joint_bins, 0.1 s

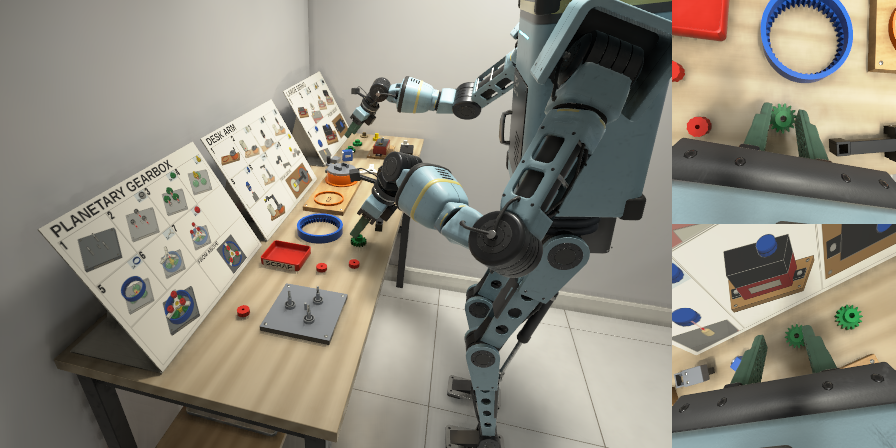R joints 40 35 -16 70 -151 66 17, 599 -472 86, 53 -13 -84, -25 -97 0, 45. L joints 26 35 -46 114 -161 78 42, 421 183 43, 48 -8 -87, -17 -99 0, 30. Torso joints 518. Base. Camera 234 1082 576, 23 -84 -49, -96 -27 0

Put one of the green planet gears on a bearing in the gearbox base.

128 128 128 128 128 128 128 103 127 127 127 126 127 126 128 69 128 128 128 128
